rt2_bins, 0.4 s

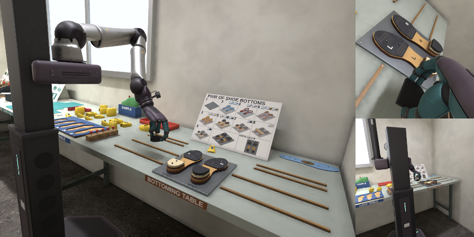R 267 -320 98, 0 0 -100, 4 -100 0, 49, tips 15 12 125, 24 75 125, 6 75 125, -10 41 60, -21 40 55. Base. Camera -354 -884 378, 78 58 -23, 61 -79 7

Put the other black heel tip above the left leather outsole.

0 103 55 127 128 129 130 165 128 128 128 128 128 128 128 128 128 128 128 128 128 128 128 128 128 128
